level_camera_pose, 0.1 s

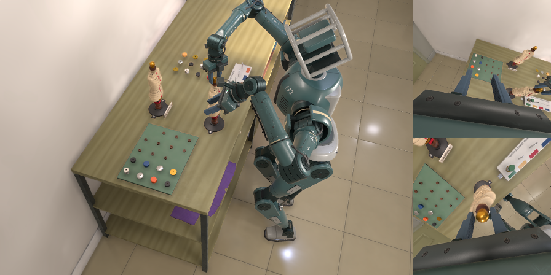R 36 1263 1359, 0 100 0, 79 0 62, 36. L 9 1054 988, -71 68 18, 25 0 97, 44. Base. Camera 1585, 0 78 62, 100 0 0
R509816590500600500579500562036 L502764497429568518525500597044 B500500500

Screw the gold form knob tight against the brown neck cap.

R509816590500600500541500591036
